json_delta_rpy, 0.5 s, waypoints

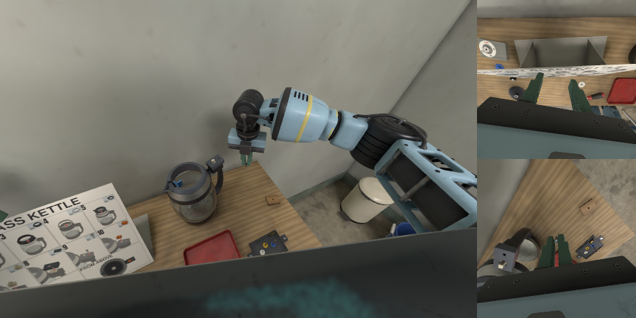R 483 -85 220, 0 -1 -100, -32 -95 0, 8. L 312 514 301, -1 0 -100, 9 -100 0, 48. Base. Camera 95 -10 641, 69 -8 -72, -12 -99 0

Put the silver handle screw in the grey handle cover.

{"right": {"position": {"x": 31.6, "y": 96.5, "z": 45.4}, "rotation": {"roll": 0.0, "pitch": 0.0, "yaw": 0.5}, "grip": 0.00}, "left": {"position": {"x": 0.0, "y": 0.2, "z": -0.1}, "rotation": {"roll": -0.1, "pitch": 0.0, "yaw": 0.0}}, "base": {"forward": -0.1, "left": 0.2, "turn_left": 0.0}}
